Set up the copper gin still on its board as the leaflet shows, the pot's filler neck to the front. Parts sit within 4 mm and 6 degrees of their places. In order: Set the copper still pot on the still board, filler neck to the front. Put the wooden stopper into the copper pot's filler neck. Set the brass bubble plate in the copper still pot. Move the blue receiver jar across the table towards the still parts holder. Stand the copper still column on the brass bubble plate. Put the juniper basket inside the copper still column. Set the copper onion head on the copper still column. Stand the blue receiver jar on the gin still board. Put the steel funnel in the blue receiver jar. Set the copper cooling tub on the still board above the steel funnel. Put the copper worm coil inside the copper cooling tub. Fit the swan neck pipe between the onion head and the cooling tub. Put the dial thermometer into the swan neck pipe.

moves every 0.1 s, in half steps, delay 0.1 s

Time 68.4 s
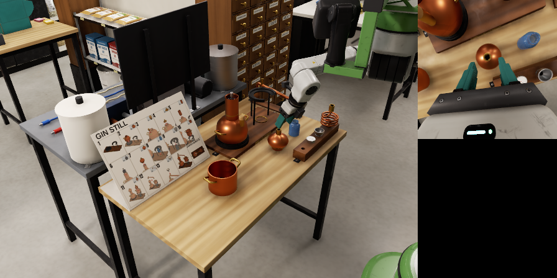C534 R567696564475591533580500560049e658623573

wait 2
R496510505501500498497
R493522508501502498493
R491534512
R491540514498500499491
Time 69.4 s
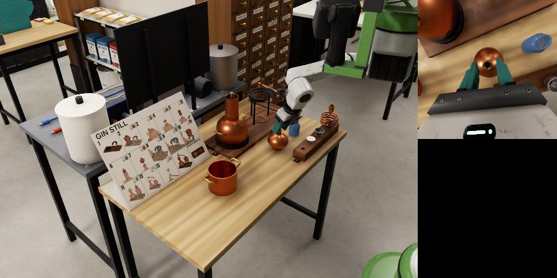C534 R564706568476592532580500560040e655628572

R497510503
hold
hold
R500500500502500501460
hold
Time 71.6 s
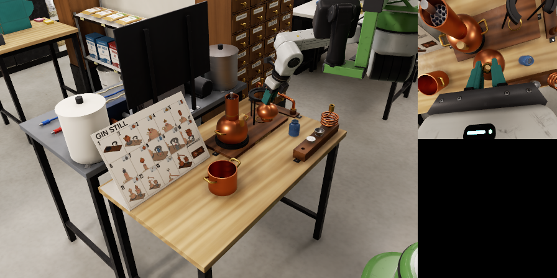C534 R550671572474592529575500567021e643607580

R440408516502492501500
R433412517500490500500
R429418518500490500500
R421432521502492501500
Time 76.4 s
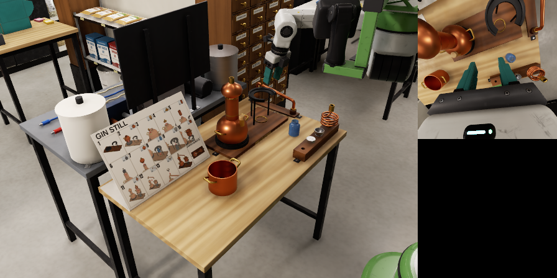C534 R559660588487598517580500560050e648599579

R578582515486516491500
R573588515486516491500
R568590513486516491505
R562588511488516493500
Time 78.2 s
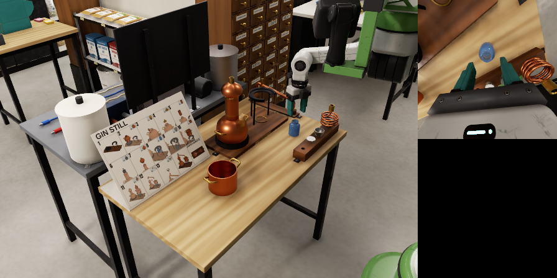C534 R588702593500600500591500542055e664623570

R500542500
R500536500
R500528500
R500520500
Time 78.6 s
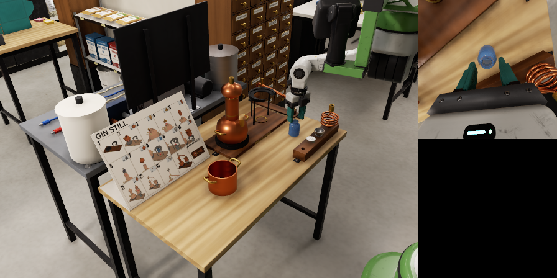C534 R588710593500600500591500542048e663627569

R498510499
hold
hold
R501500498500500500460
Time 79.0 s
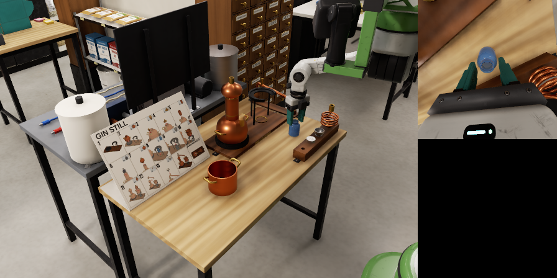C534 R587713594500600500591500542048e662629569

R501500498500500500460
R500500500500500500460
R500498500500500500460
R500498500500500500465
hold
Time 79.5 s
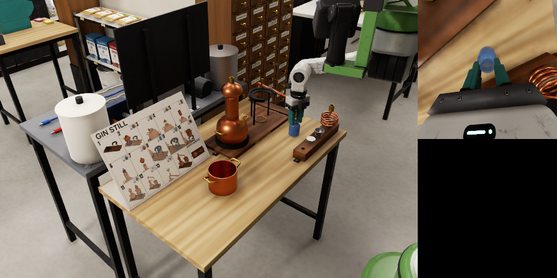C534 R587713593500600500591500542030e662629569

hold
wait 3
R497484501
R493464506
R484440515
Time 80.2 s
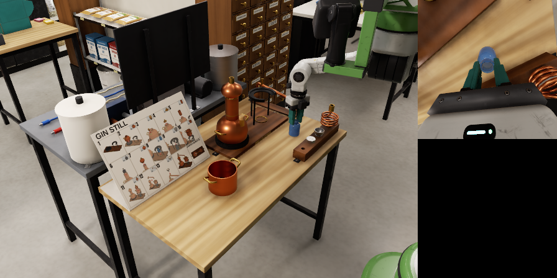C534 R587712594500600500591500542029e662628569

R472420523500498500500
R463408531
R457404535500498500500
R451408539500498500500
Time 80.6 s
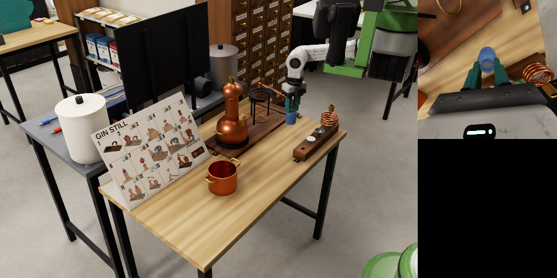C534 R582697598500600500590500543029e659620573

R448412542500496500500
R442418546e439466524
R438424551500496500500e431466523
R428440558e417472522
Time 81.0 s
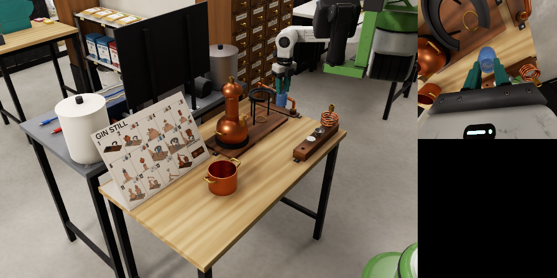C534 R571679607500600500590500544029e648610579

R425462561502498501500
R436502550
R453538538502498501500
R477564521
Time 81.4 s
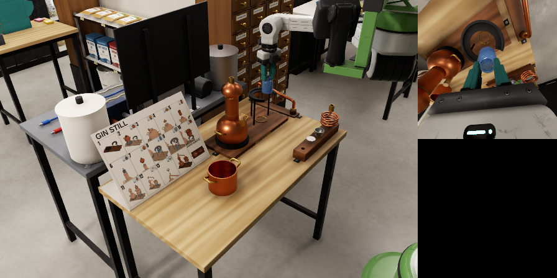C534 R555672619500600499589500546029e627608582

R493572508
R502564501
R503546499
R501524498
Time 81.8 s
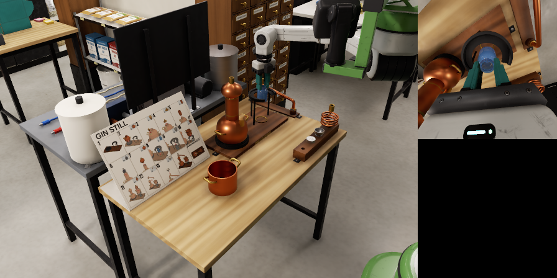C534 R553684621500600500588500547029e625614582

R500508500
hold
hold
hold
R500510500
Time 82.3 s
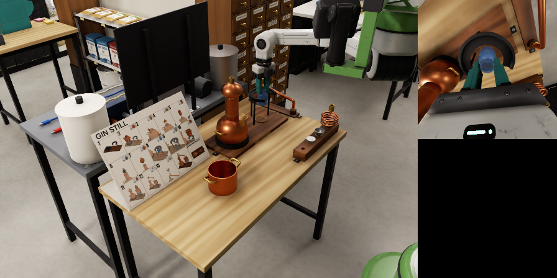C534 R554687621500600500588500547029e625615581

R498524499
R499536497
R501544498
R500548500
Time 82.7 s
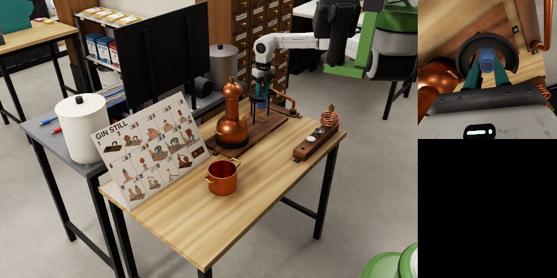C534 R553693621500600500588500547029e624618581

R500550500
R500548500
R500546500
R500534500
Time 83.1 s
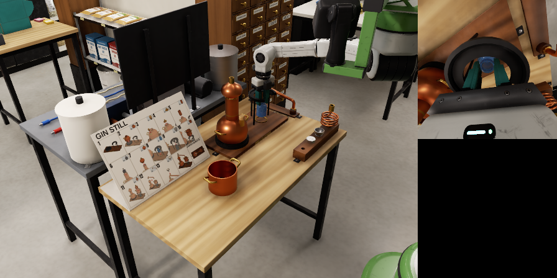C534 R553704621500600500588500547029e622623580

R500524500
R500516500
R501514498
hold
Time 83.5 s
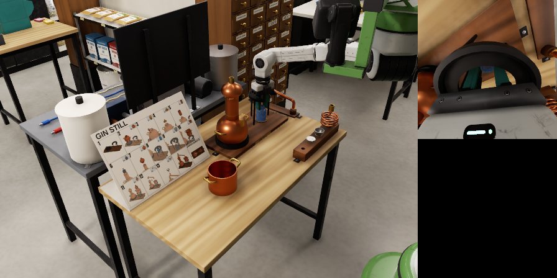C534 R553709621500600500588500547029e620626579

R500502500
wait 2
R500502500500500500510
R500502500500500500507
hold
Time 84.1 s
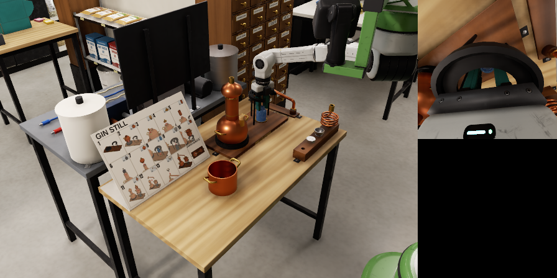C534 R553709621500600500588500547029e620627579

hold
hold
hold
hold
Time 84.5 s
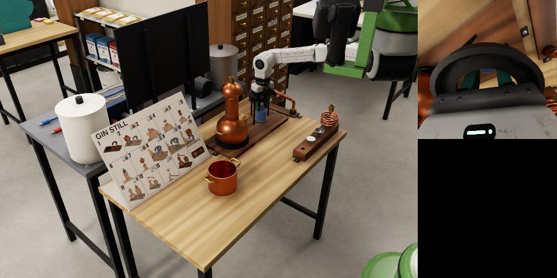C534 R553710621500600500588500547036e620627579

hold
R500482500
R500466500
R502446501
R502432501
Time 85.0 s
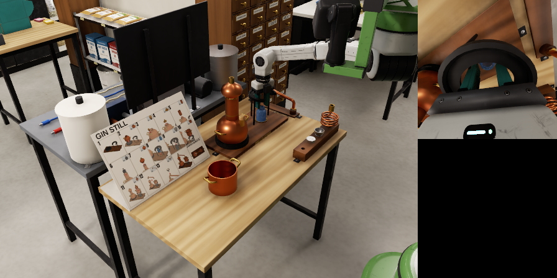C534 R553705621500600500589500547036e621625579

R500424500
R503426497500502500503
R519442484500510500500
R537460469500520500506
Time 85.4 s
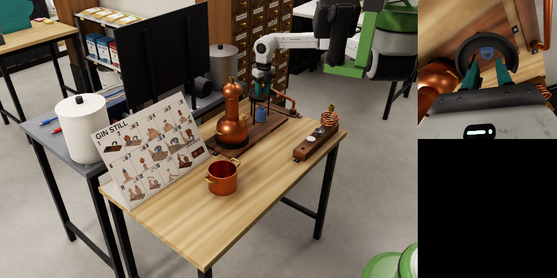C534 R555689620500600500590500544036e627616581

R553480456498528499500
R562494449498534499510
R565502448498536499500e581508484
R564504450500538500503e578510481
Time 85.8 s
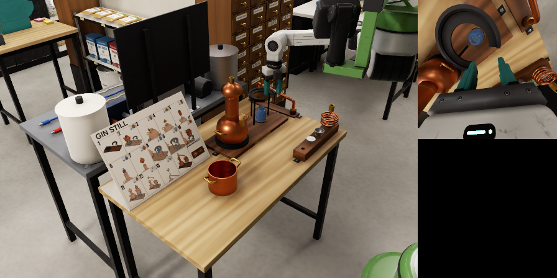C534 R565687611500600500597500526046e638614580

R559506452500538500500e570508480
R554508454498538499503e562508479
R551510455498538499500
R551510457498536499503
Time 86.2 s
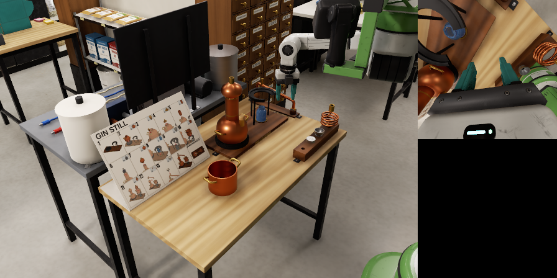C534 R577688601500600500600500498052e653616576

R552510458498536499500
R552510458498538499503
R552512458500538500500
R553514456500536500504
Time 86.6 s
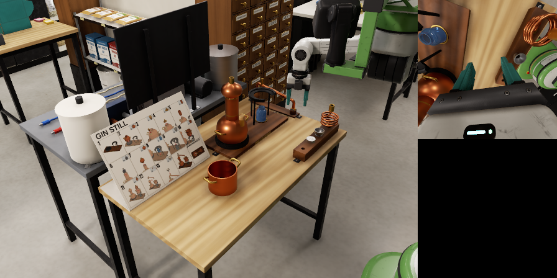C534 R588690593500600500596500471058e665618571

R557516453500536500500
R560518450498536499503
R560522450498536499500e558522449
R557524453500534500500e554522448
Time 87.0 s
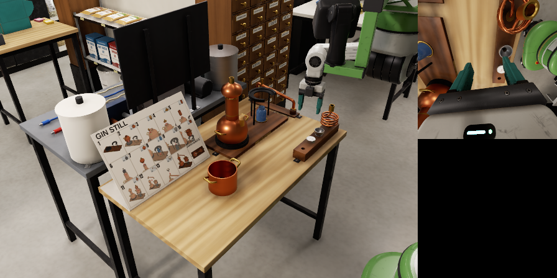C534 R600694583500600500585500447065e677620562

R544520463500528500500e542518456
R532518474498520499500
R521520484
R512520490500504500503
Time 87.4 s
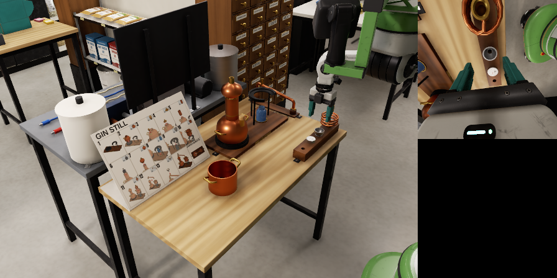C534 R608698576500600500574500433065e686624553

R506514496
hold
R500500500
hold
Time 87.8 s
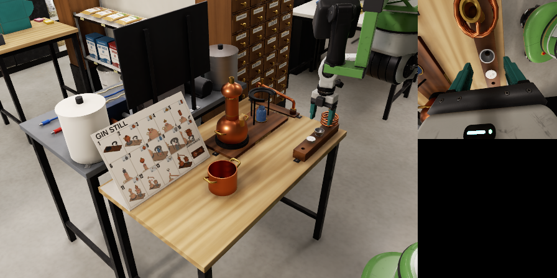C534 R610701575500600500573500432068e687626551

hold
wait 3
R500512500500498500497
R500526500500498500493
R500538500
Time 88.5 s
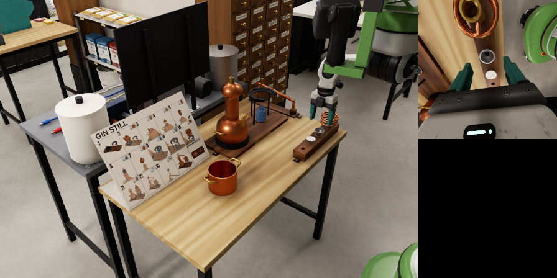C534 R610702575500600500574500433068e687626551

R500542500501500498493
R500540500
R500534500
R502528501
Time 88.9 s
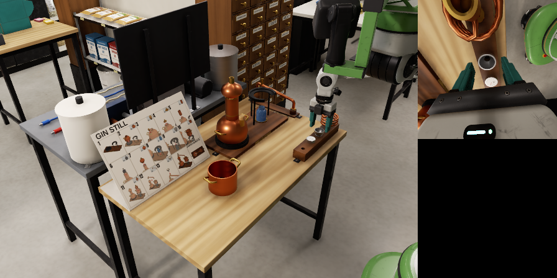C534 R610711575501600500574500433060e686630551

R500522500
hold
R500502500
hold
